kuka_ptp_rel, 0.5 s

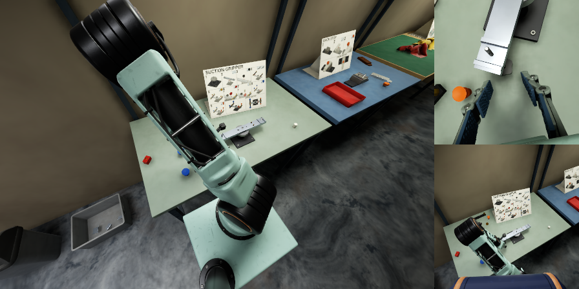R joints -31 40 -34 141 7 -7 58, 383 -109 47, 21 -36 -91, -86 -51 0, 60. Torso joints 454. Base. Head -27 55. Camera -16 102 719, 51 -26 -82, -46 -89 0

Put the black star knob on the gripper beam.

PTP_REL {A1 -4.80, A2 8.57, A3 -2.75, A4 -0.43, A5 4.85, A6 -7.24, A7 1.98}
